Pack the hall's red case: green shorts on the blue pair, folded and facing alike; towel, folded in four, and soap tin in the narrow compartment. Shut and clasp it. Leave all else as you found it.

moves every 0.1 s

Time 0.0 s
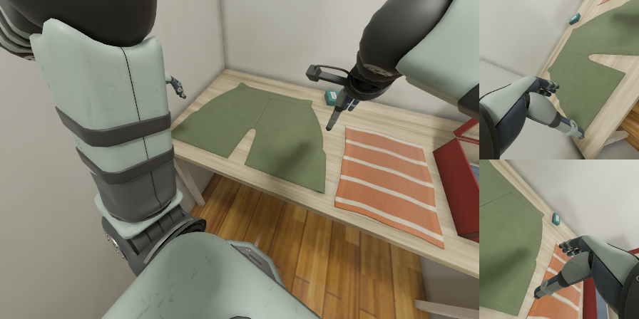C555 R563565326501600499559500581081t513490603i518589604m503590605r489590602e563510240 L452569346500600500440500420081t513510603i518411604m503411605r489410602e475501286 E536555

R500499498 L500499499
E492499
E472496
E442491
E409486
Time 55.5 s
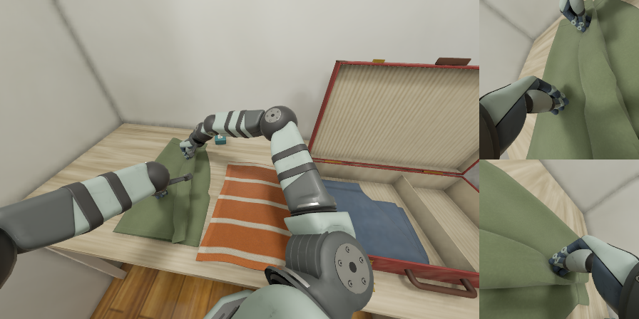C543 R444622382493600504413491549000t512545603i519541605m503537605r489539602e527551333 L437619329500600500565500424000t512454603i519458604m503459605r489459602e440536251 E457543

L500507499t499510503
L500508500
L500507500t498510502i501499501
L500504499t499504501i500505499m500504500r500503500
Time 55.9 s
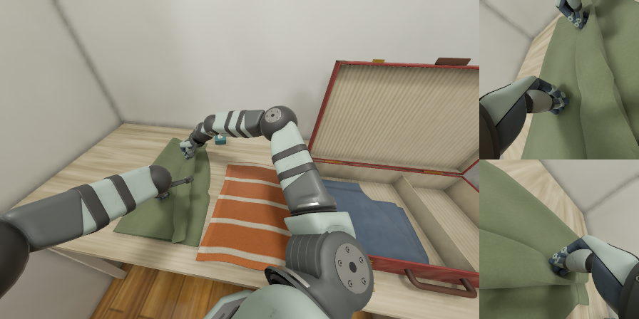C543 R444622382492600504413491549000t512545603i519541605m503537605r489539602e527551333 L437623330500600501565500424000t512455603i520458604m503459605r489458602e440538253 E457543

Lt501490494i498512495m501509497
Lt503476486i496518491m502512495
L501501499t506469478i497522487m503513492
Lt508471480
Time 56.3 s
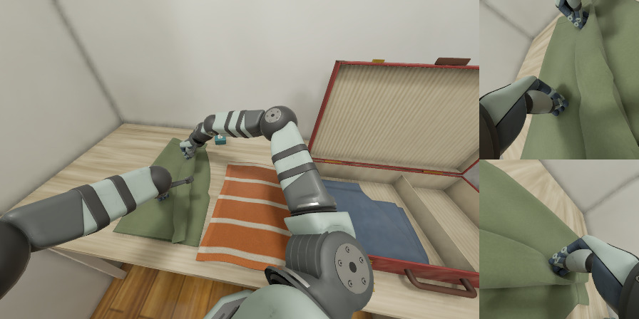C543 R444622382492600504413491549000t512545603i519541605m503537605r489539602e527551333 L437623330500600501565500424000t510453601i516461604m502460606r489461602e440538253 E457543

Li498520488
hold
R504498498 Lt507473481
R508498497 Lt507474481
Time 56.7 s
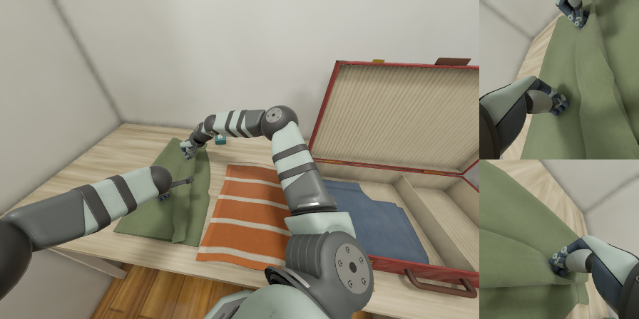C543 R445622381493600504413491549000t512545603i519541605m503537605r489539602e527551333 L437623330500600501565500424000t511451600i518463603m503461605r489461602e440538253 E457543

R512498496
R515498495
R516499495
R515499495
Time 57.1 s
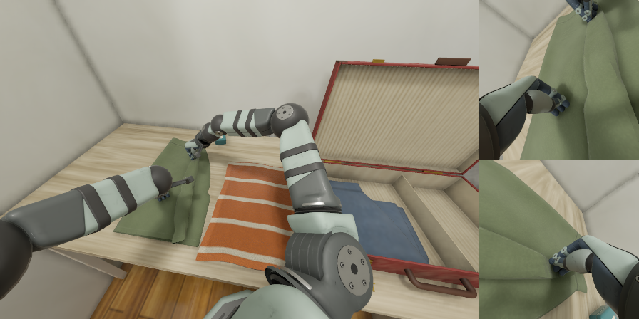C543 R450622380493600504413491549000t512545603i519541605m504537605r489539602e533550333 L437623330500600501565501424000t511450600i518463603m503461605r489461602e440538253 E457543

R515499494
R515499494
R515499495
R515499495
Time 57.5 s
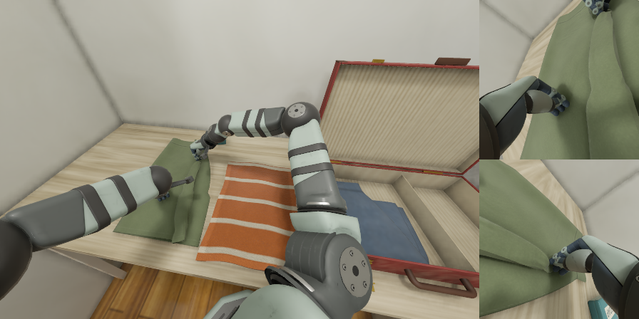C543 R457622378493600504413491549000t512545603i519541605m504536605r489539602e540549333 L437623330500600501565500424000t511450600i518463603m503461605r489461602e440538253 E457543

R516499495
R516499494
R515499494
R515499495
